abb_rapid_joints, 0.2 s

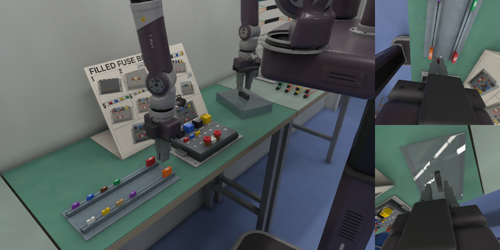R joints 16 58 23 107 -1 -7 14, 345 -269 91, -1 0 -100, -49 -87 0, 32. L joints 19 58 28 103 1 -10 61, 335 284 72, 1 1 -100, 99 -16 1, 4. Torso joints 887. Base. Camera -96 810 554, 48 -72 -49, -83 -56 1
T_ROB_R: MoveAbsJ [15.9,57.6,22.7,107.0,-0.9,-7.1,14.3], vmax, fine, tool0;
T_ROB_R: g_MoveTo 31.8;
T_ROB_L: MoveAbsJ [19.0,58.0,28.5,102.6,1.2,-9.8,60.7], vmax, fine, tool0;
T_ROB_L: g_MoveTo 4.0;
Set_torso [886.8];
Set_base [0.0,0.0,0.0];

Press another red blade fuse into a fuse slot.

T_ROB_R: MoveAbsJ [16.0,57.5,22.8,107.2,-1.1,-7.2,14.5], vmax, fine, tool0;
T_ROB_L: MoveAbsJ [8.4,56.3,29.7,105.0,-1.1,-11.7,73.4], vmax, fine, tool0;
T_ROB_L: g_MoveTo 0.0;
Set_base [-0.1,-0.1,0.0];
